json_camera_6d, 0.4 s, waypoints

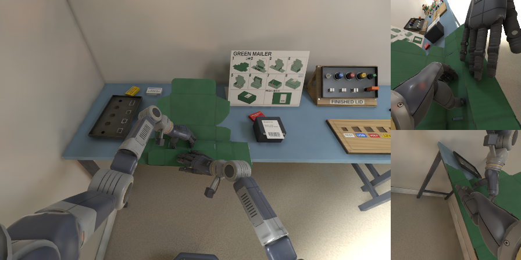R 5 189 757, -14 56 82, -78 -57 25, 30, tips 56 104 74, 27 143 97, 4 154 102, -13 142 101, -40 123 85. L -59 78 842, 0 65 76, -99 13 -11, 58, tips 15 -10 124, 21 -83 125, 4 -84 125, -12 -84 121, -27 -86 109. Base. Camera 1503, 0 -66 -75
{"right": {"position": [0.005, 0.189, 0.757], "rotation": [-0.611, 0.602, -0.514, -0.778, -0.574, 0.254], "gripper": 0.030, "thumb": [0.056, 0.104, 0.074], "index": [0.027, 0.143, 0.097], "middle": [0.004, 0.154, 0.102], "ring": [-0.013, 0.142, 0.101], "little": [-0.040, 0.123, 0.085]}, "left": {"position": [-0.059, 0.078, 0.842], "rotation": [0.167, 0.750, -0.640, -0.986, 0.128, -0.108], "gripper": 0.058, "thumb": [0.015, -0.010, 0.124], "index": [0.021, -0.083, 0.125], "middle": [0.004, -0.084, 0.125], "ring": [-0.012, -0.084, 0.121], "little": [-0.027, -0.086, 0.109]}, "base": [0.000, 0.000, 0.000]}

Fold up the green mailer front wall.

{"right": {"position": [0.010, 0.229, 0.725], "rotation": [-0.620, 0.592, -0.515, -0.772, -0.576, 0.268], "gripper": 0.030, "thumb": [0.056, 0.104, 0.074], "index": [0.027, 0.144, 0.097], "middle": [0.004, 0.154, 0.102], "ring": [-0.024, 0.149, 0.090], "little": [-0.040, 0.123, 0.085]}, "left": {"position": [-0.060, 0.090, 0.852], "rotation": [0.164, 0.744, -0.648, -0.986, 0.122, -0.110], "gripper": 0.058, "thumb": [0.014, -0.012, 0.125], "index": [0.021, -0.087, 0.125], "middle": [0.004, -0.083, 0.125], "ring": [-0.012, -0.084, 0.121], "little": [-0.027, -0.086, 0.109]}, "base": [0.000, 0.000, 0.000]}
